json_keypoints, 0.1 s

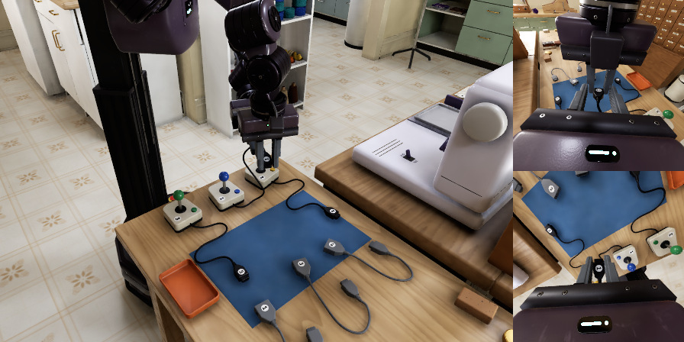R 384 -425 142, 2 3 -100, -95 -32 -3, 21. L 375 -395 162, 31 -88 -36, -95 -32 -3, 40. Camera 423 -1068 604, -8 80 -60, 99 10 1
{"right": {"points": [382.1, -428.8, 262.3, 403.6, -418.2, 143.0, 365.1, -431.3, 141.9]}, "left": {"points": [338.7, -289.5, 206.1, 346.9, -404.6, 161.4, 403.7, -385.7, 163.4]}}

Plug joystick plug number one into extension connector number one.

{"right": {"points": [382.4, -428.6, 262.7, 394.2, -421.5, 143.1, 375.2, -427.9, 142.5]}, "left": {"points": [338.6, -289.5, 206.2, 346.9, -404.5, 161.6, 403.6, -385.6, 163.6]}}
